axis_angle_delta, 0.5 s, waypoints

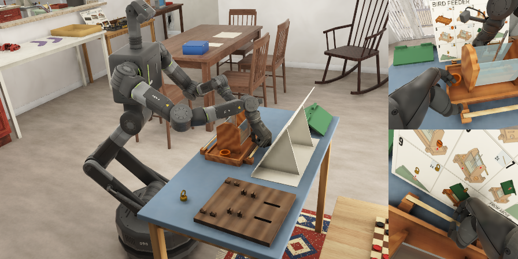R 624 -169 26, -28 14 -95, 90 -30 -31, 0, tips 17 37 105, 19 56 108, 6 45 63, -10 42 56, -22 41 51. L 487 16 68, -5 -53 -85, -100 9 0, 55, tips 15 -12 125, 24 -81 126, 6 -82 125, -10 -40 66, -21 -39 60. Base. Camera 740 -1654 860, -24 86 -44, 97 23 -8

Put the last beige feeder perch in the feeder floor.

right position: 0.0 0.0 -1.2; rotation: 0.04 0.12 -0.99 0.3; thumb: 0.1 0.5 -0.2; index: 0.1 -0.4 -0.3; middle: 0.0 0.0 0.0; ring: 0.0 0.0 0.0; little: 0.0 0.0 0.0
left position: 0.0 -0.1 0.0; gripper: 5.6; thumb: 0.0 0.1 0.0; index: 0.0 0.0 0.0; middle: 0.0 0.0 0.0; ring: 0.0 0.0 -0.1; little: 0.0 0.0 0.0
base: 0.0 0.0 0.0
